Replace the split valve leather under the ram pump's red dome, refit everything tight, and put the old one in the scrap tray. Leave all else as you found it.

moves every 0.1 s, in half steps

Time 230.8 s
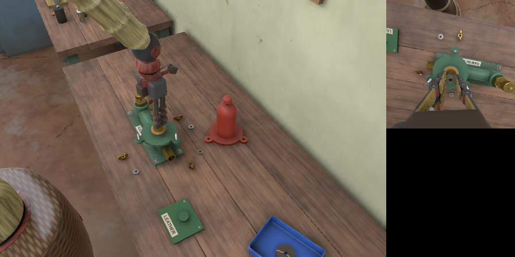C546 R462690446500600500435500576023e419539393

hold
R501498496
R501500496
R501502496
R501506496
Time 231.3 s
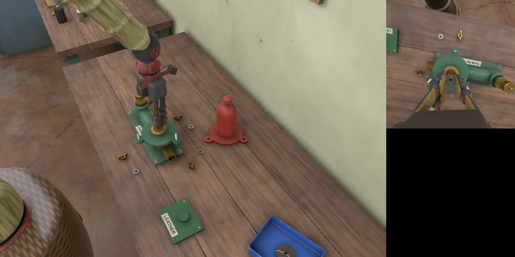C546 R462690446500600500435500576023e419540393

R500508498
R500510498
R500508498
R500508498
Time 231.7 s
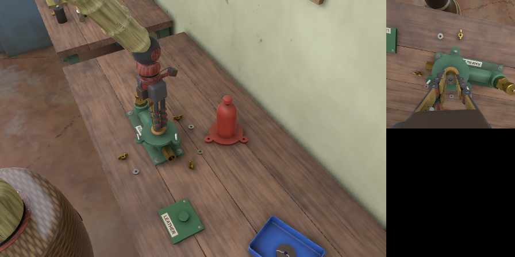C546 R462692446500600500435500576023e420541394

R500496498
hold
hold
hold
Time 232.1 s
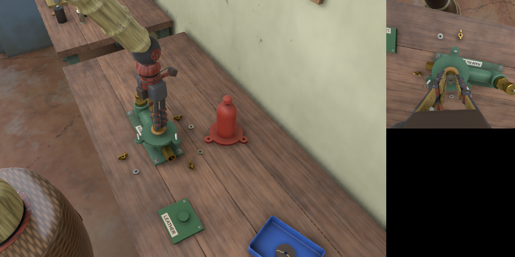C546 R462692446500600500435500576023e420541394

hold
hold
R501496496500544500500
R501496496500588500500
R501496496500612500500
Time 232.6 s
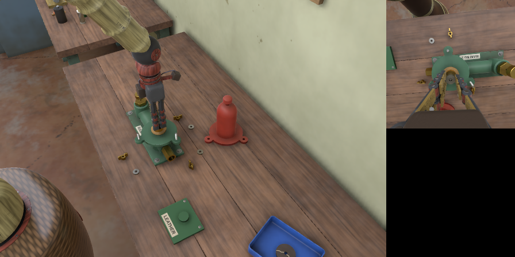C546 R462692446500600500468500595023e420541394

R500496498500612500500
R500496498500614500500
R500496498500614500500
R500496498500614500500
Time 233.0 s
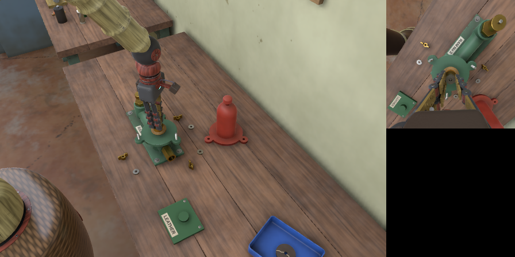C546 R462692446500600500545500589023e420541394

R500496498500612500500
R500496498500612500500
R500496498500614500500
R500496498500614500500
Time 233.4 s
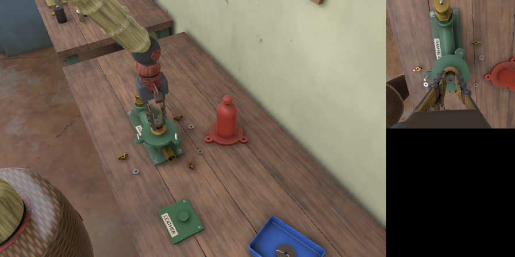C546 R462692446500600500595500531023e420541394

R500496498500614500500
R500496498500614500500
R500496498500614500500
R500498498500612500500
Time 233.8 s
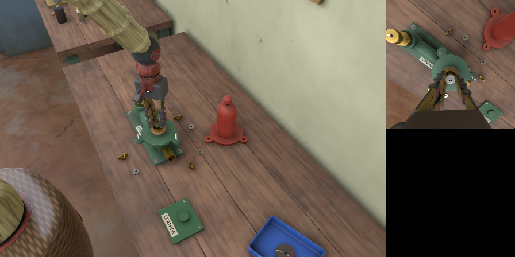C546 R462692446500600500589500454023e420541394

R500498498500612500500
R500498498500614500500
R500498498500614500500
R500498498502614500500
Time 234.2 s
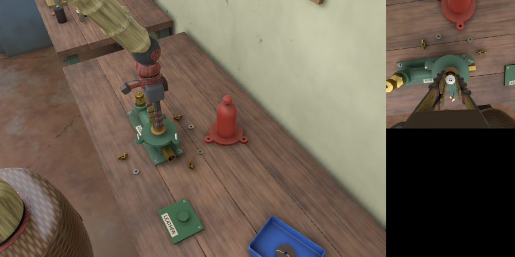C546 R462692445500600500529500404023e420541394

R500498498502614500500
R500498498500614500500
R500498498500614500500
R500498498502614500500
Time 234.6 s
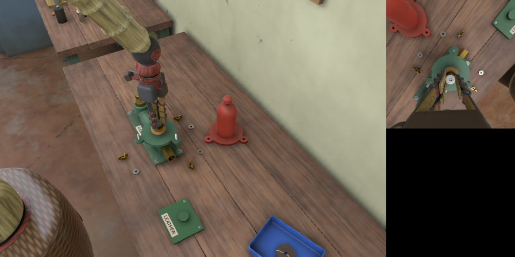C546 R462692446500600500452499412023e420541394

R500498498500614500500
R500498498500614500500
R500498498500612500500
R500498498500612500500
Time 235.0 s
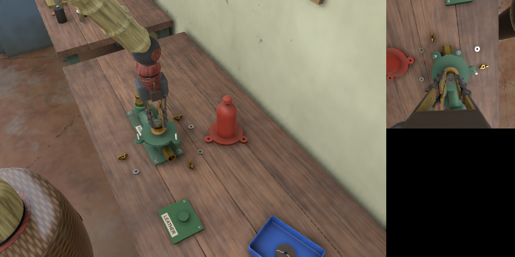C546 R462692446500600499404499472023e420541394

R500498498500614498500
R500498498500614498500
R500498498502606500511
R500498498502570500500
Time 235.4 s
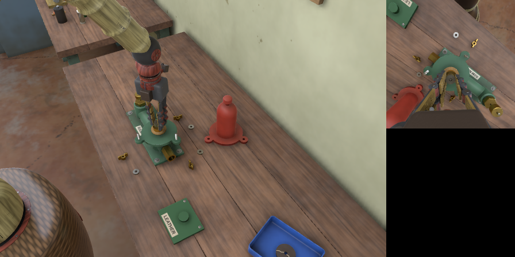C546 R462692446499600500411500545023e420541394

R501498496500530500500
hold
hold
R501496496
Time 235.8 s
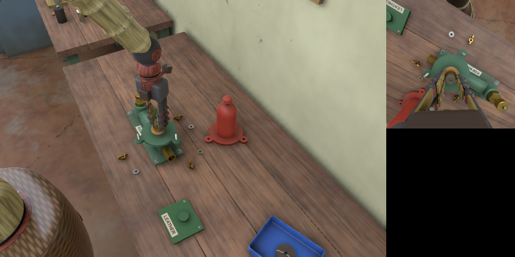C546 R462693446500600500414500551035e420541394

hold
hold
R498498498500492498500
R498498498500456498500
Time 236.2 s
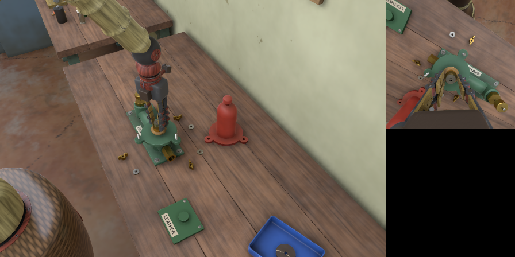C546 R462692446500600500412500547035e420541394

R498496498500416500500
R501496496500392500500
R501496496500386500500
R501496496500386500500
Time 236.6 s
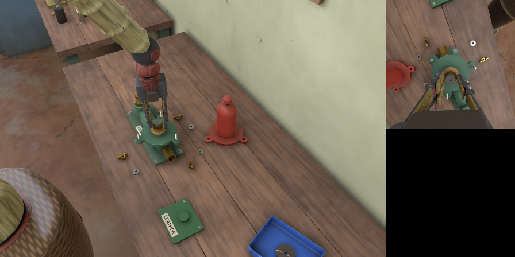C546 R462692446500600500403500475034e420541394

R500496498500386500500
R500496498500386500500
R501496496500386500500
R501496496500386500500
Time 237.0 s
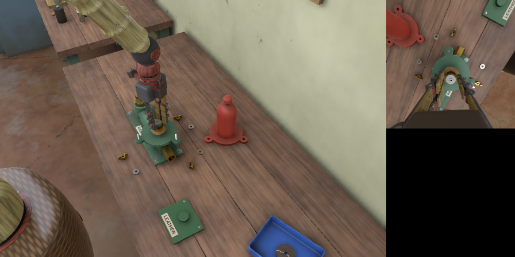C546 R462692446500600500451500413034e420541394

R499496496500386500500
R499496496500386500500
R500496498500386500500
R500496498500386500500
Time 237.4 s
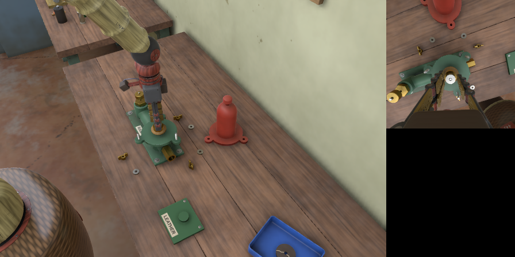C546 R462692446500600500528500404035e420541393

R500496498500386500500
R501498496500386500500
R501498496500388500500
R501496496500388500500
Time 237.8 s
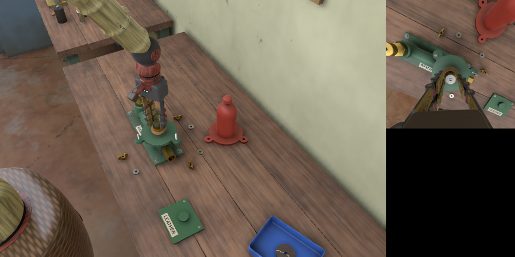C546 R462692445500600500588500452034e420541393

R501496496500386498500
R500496498500386498500
R498496498500386500500
R498496498500386500500
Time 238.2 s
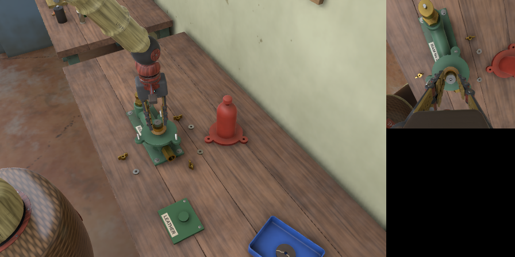C546 R462692446500600500595500530034e420541393

R501496496500386500500
R501496496500386500500
R501496496500386500500
R499498496500386498500
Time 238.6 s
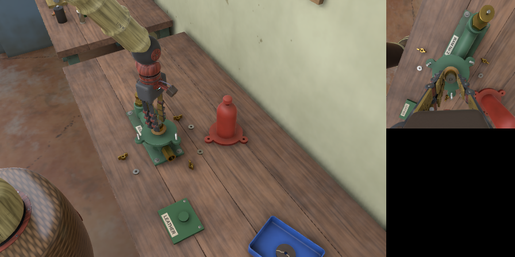C546 R462692445500600500545500589034e420541393

R498496498500386498500
R498496498500386500500
R500496498500386500500
R501496496500388500500
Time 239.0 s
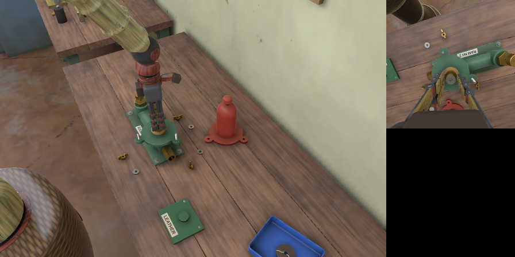C546 R462692445500600500467500595034e419541393

R501496496500394500500
R501496496500430500500
hold
hold
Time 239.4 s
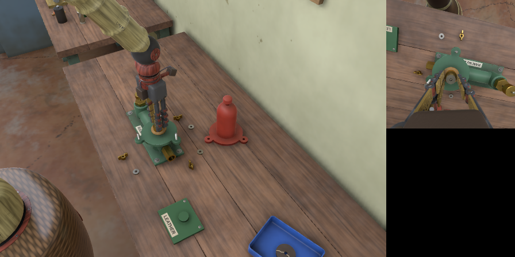C546 R462692445500600500433500574035e419541393

R498496498500500500481
hold
hold
hold
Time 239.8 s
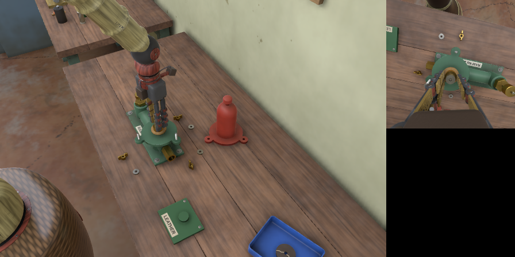C546 R462692445500600500433500574033e419541393

hold
hold
hold
hold
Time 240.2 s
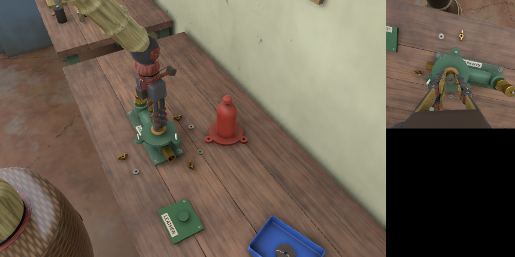C546 R462692445500600500433500574024e419541393

hold
hold
hold
hold
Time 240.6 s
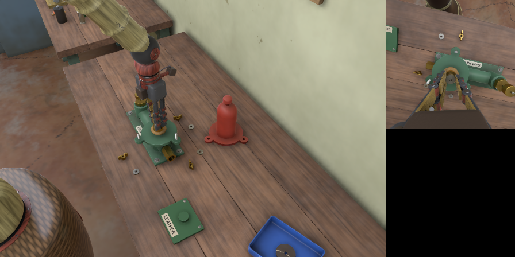C546 R462692445500600500433500574024e419541393

R501498496502544500500
R501498496502588500500
R501498496500612500500
R501498496500614500500
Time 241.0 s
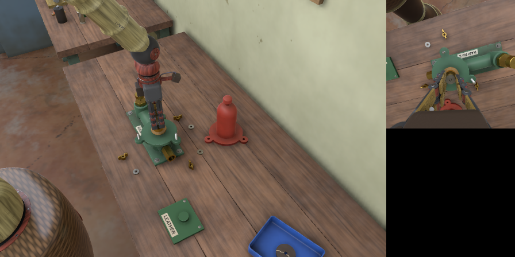C546 R461692446500600500484500599024e419541393

R501498494502616500500
R501498494502616500500
R501498494502616500500
R501498494500614500500
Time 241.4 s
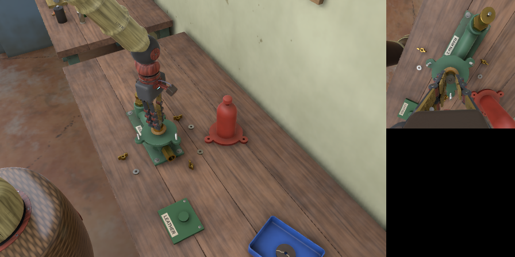C546 R462692446500600500560500580024e419541393

R501498494500614500500
R499498492500614500500
R499498492500616500500
R499498492500616500500
